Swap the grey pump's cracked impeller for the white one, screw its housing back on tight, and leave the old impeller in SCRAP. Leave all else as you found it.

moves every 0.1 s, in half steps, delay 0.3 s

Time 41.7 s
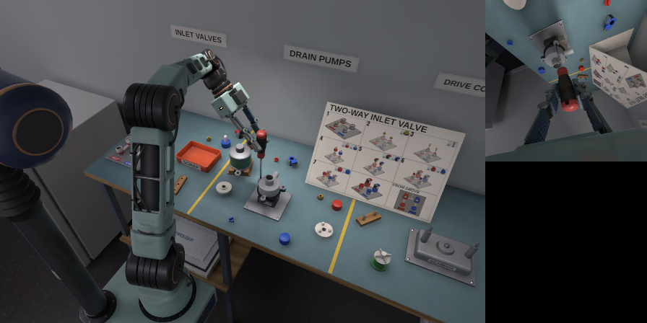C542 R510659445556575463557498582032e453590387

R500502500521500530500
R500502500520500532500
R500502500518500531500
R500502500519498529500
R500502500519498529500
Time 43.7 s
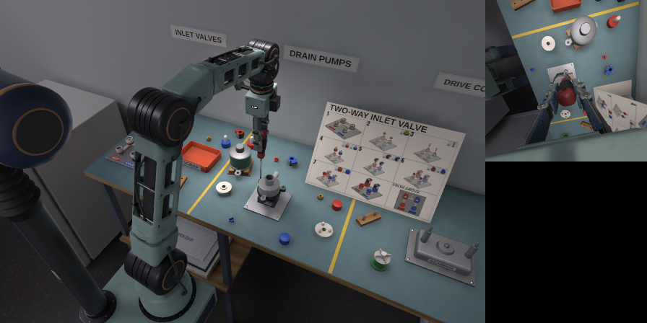C542 R511659444501600501537499593031e461585372

R504506497500390500500
R502506496500392500500
R503506499500392500500
R503506499498392499500
R503506499500394500500
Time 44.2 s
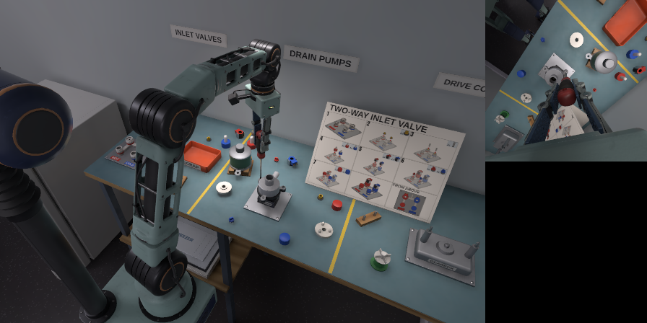C542 R511659443500600501444499583031e462585371

R504506500500392500500
R504506500500392500500
R504506500501392498500
R504506500501392498500
R504506502501392498500
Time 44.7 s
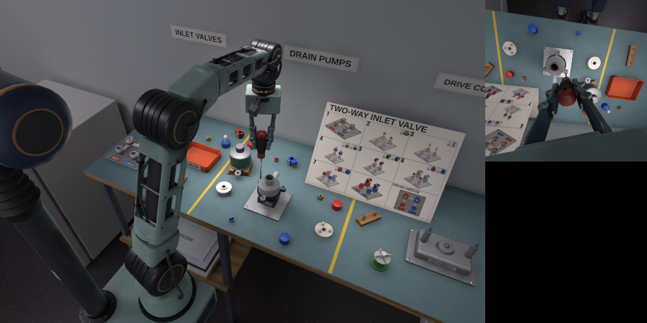C542 R512659443499600500400499499031e464585370

R505506504500394500500
R503506504500392500500
R503506504503392499500
R503506504503392499500
R502506505500392500500
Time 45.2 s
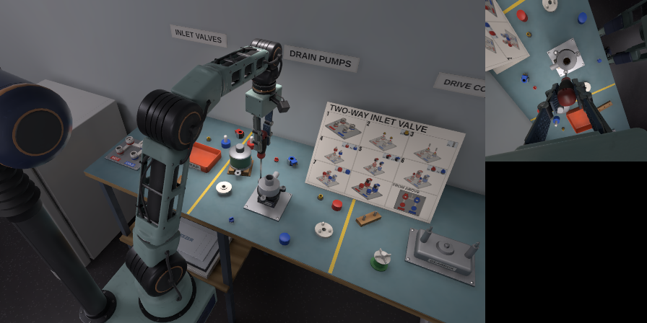C542 R513659443500600499446499416031e466586370

R502506505500392500500
R501506503502392501500
R499506502502398501500
R498506504502426501500
R499506502500458500500
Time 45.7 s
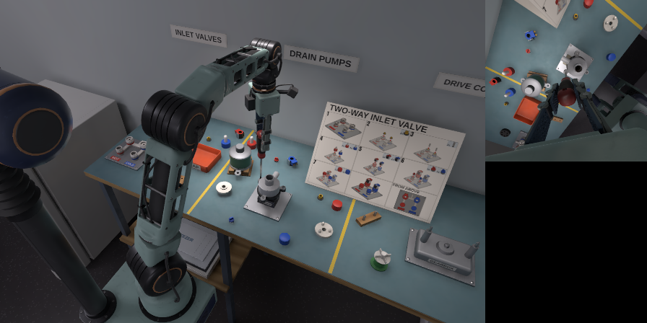C542 R513659444501600499541499409031e468586370

R499508502500472500500e511500492
R499508502502474501500e529504481
R502506501502482501500e534506481
hold
R502506501502498501500
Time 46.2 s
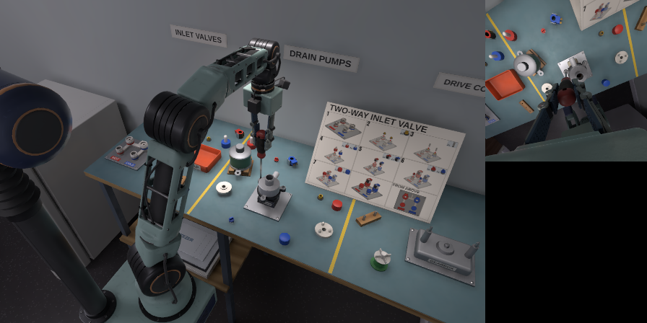C542 R512659444502600499581498441031e469586368

hold
hold
R499500502
R499490502500500500500
R499486502500514500500
R500490500500536500500
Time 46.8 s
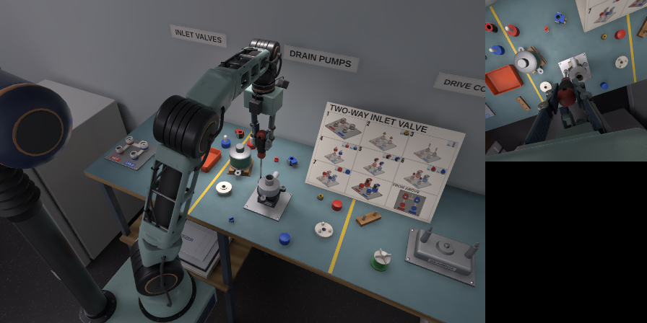C542 R513659444501600500584499446031e473587366

R501498498500566500500
R502500496500592500500
R502500496500606500500
R502500496500612500500
R499500497500610500500
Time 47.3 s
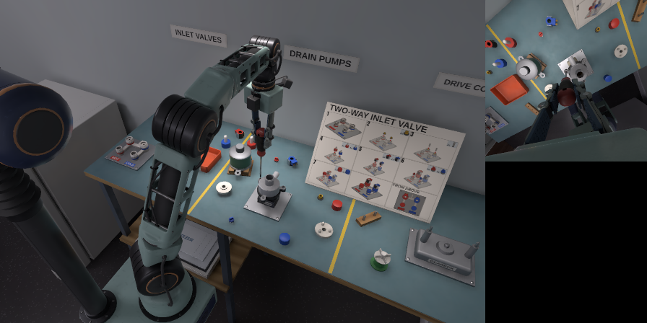C542 R513657444501600500566499425031e472586366

R499500497500612500500
R499498497500612500500
R499498497500614500500
R497500496500612500500
R496500498500612500500
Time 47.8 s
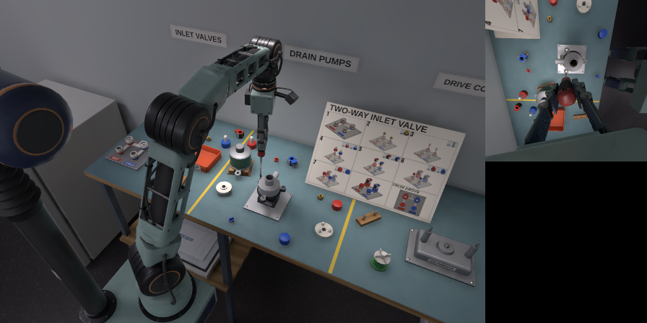C542 R513657444501600500472500404031e469586367

R498500499499612502500
R497500501499614502500
R497500501500612500500
R496500500500610500500
R497500501500610500500
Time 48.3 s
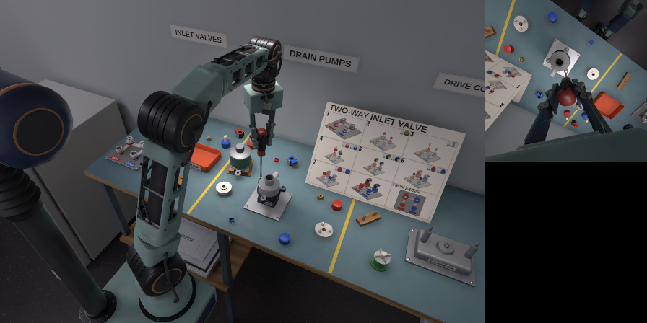C542 R512657443500600500403500477031e467585368

R499500502500612500500
R498498504500614500500
R496498503500612500500
R498500504500614500500
R501500503500612500500e502500501
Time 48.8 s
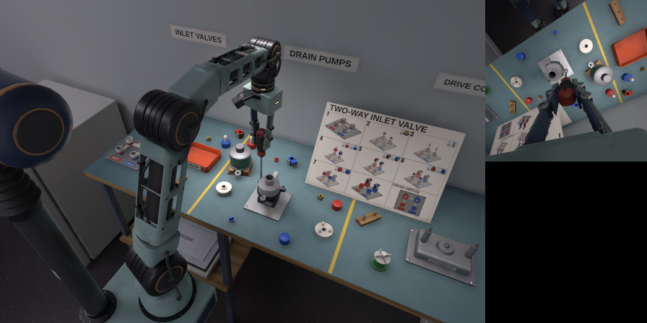C542 R512657443500600501431500573031e464585369

R501500503500612500500
R502500501500612500500
R501500503500614500500
R501498503500614500500
R504498502500612500500
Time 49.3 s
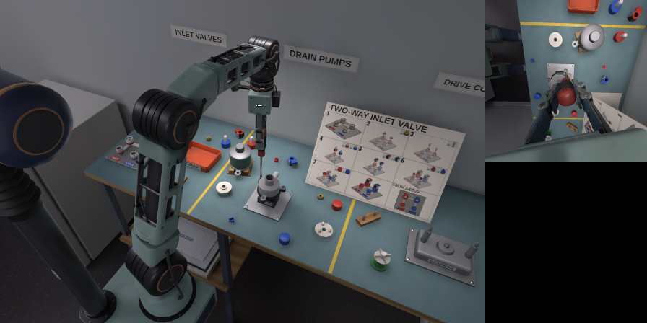C542 R511657444501600501528499596031e464585370

R504500502500610500500
R504500502500614500500
R503500499500612500500
R503500499500588500500
R501500498500552500500
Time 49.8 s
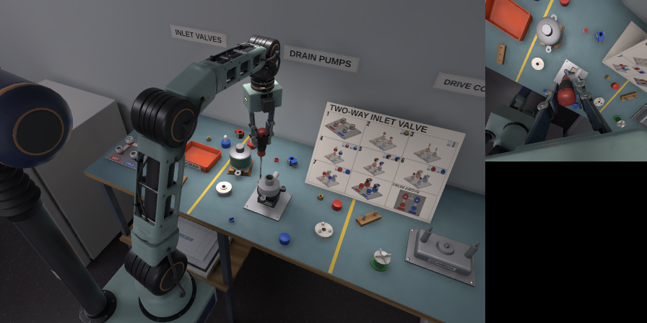C542 R512657445501600500597499523031e463585371

R500500500498528499500
R500500500498520499500e490500511
R500502500500518500500e477502520
R500502500500518500500e465504527
R500498500500512500500e469504523
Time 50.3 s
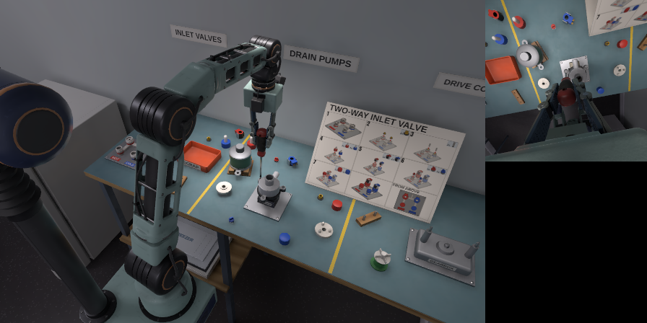C542 R512657444501600500590499457031e462585372

hold
hold
hold
hold
R503502499500502500500
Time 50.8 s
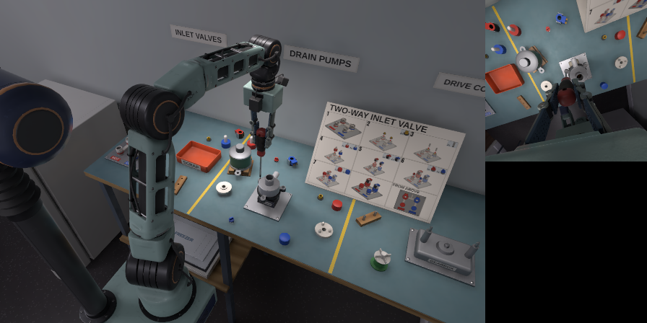C542 R512657445501600500585499447031e456586377

R503504499
R501506498
R498508499
R500510500501496498500
R500508500500476500500
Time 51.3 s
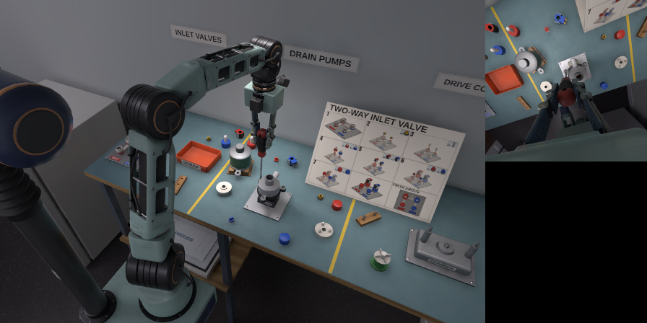C542 R513657444500600500584499446031e456586377

R500504500500452500500
R499504502500422500500
R497504501500398500500
R498504499500390500500
R498504499500388500500
